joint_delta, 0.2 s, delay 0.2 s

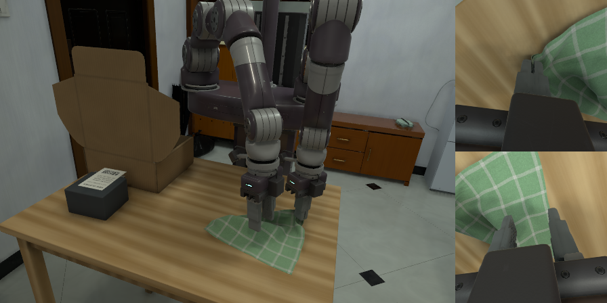R joints -41 49 26 65 4 36 -34, 430 141 90, 1 7 -100, 95 -32 -1, 43. L joints 7 32 44 115 -1 -12 45, 287 216 34, 0 0 -100, 77 -63 0, 2. Torso joints 750. Base. Camera 998 258 510, -86 -31 -41, -36 93 4

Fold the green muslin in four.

R483564477439515511451500 L504493513513509479506501 B500500500
